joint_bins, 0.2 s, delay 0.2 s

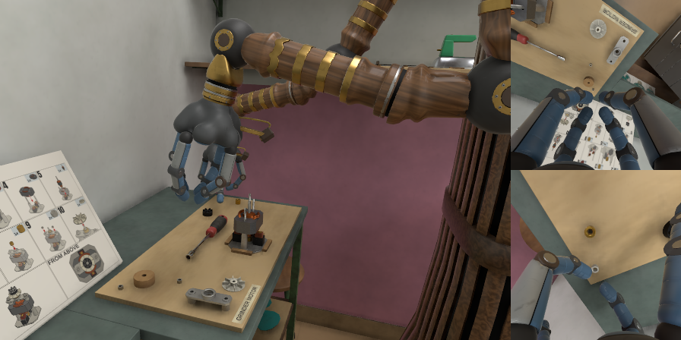R joints -5 20 23 55 -8 -74 -34, 647 -331 47, 0 0 -100, 94 33 0, 25, tips 0 -22 163, 145 0 159, 0 22 163, -146 0 157. L joints -2 -14 -5 118 -6 -89 -10, 498 206 235, 26 6 -96, -93 29 -23, 22, tips 0 21 179, 21 0 179, 0 -21 178, -21 0 179. Torso joints 777. Base. Camera 200 815 471, 26 -93 -27, -96 -29 4

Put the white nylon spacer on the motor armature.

128 128 128 128 128 128 128 33 128 128 128 128 128 128 128 128 128 128 128 128 137 127 140 129 136 138 126 28 128 128 128 128 128 128 128 128 128 128 128 128 128 128 128 128
